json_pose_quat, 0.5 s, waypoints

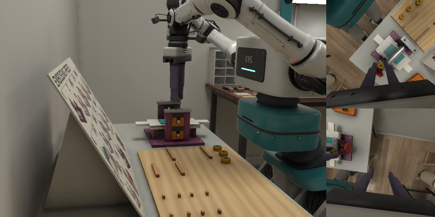R 313 -325 992, -1 0 -100, 1 -100 0, 60. L 354 -97 926, 0 0 -100, 61 80 0, 31. Base. Camera 602 976 1122, -18 -96 -21, -98 18 2
{"right": {"position": [0.313, -0.325, 0.992], "rotation": [0.000, -1.000, -0.005, 0.003], "gripper": 0.060}, "left": {"position": [0.354, -0.097, 0.926], "rotation": [0.002, -0.319, -0.948, 0.001], "gripper": 0.031}, "base": [0.000, 0.000, 0.000]}

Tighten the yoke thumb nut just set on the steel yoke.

{"right": {"position": [0.313, -0.325, 0.993], "rotation": [0.001, -1.000, -0.004, 0.002]}, "left": {"position": [0.354, -0.097, 0.925], "rotation": [0.000, 0.263, -0.965, -0.001]}}
